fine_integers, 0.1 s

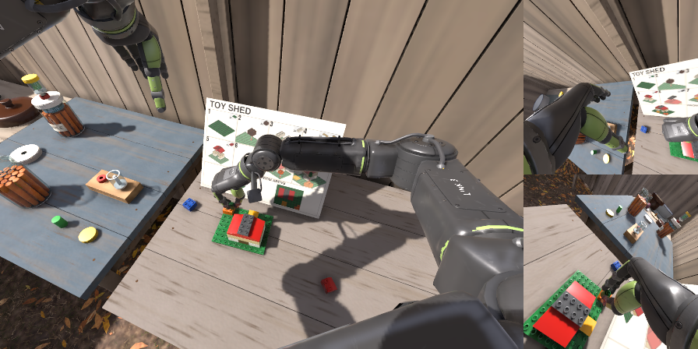R 464 -24 100, -2 1 -100, 36 93 1, 7, tips 15 28 124, 24 49 125, 6 51 125, -10 43 56, -22 42 50. L 528 56 431, 0 0 -100, -100 0 0, 96, tips 15 12 123, 21 -106 124, 4 -106 125, -13 -107 122, -28 -104 102. Base. Camera 98 -21 653, 62 -17 -77, -26 -96 0
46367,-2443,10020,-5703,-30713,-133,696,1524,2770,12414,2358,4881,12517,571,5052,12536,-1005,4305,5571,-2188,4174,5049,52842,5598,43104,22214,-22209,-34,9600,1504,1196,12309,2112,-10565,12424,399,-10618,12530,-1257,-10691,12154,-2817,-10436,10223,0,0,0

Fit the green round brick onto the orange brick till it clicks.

48018,-2568,8905,-7053,-30513,-134,0,1630,4238,12025,2115,4106,12224,514,4313,12100,-1018,4330,5559,-2113,4092,5117,52833,5606,43106,22205,-22201,-16,9600,1503,1196,12309,2112,-10565,12424,399,-10618,12530,-1257,-10691,12154,-2817,-10436,10223,-7,11,-1
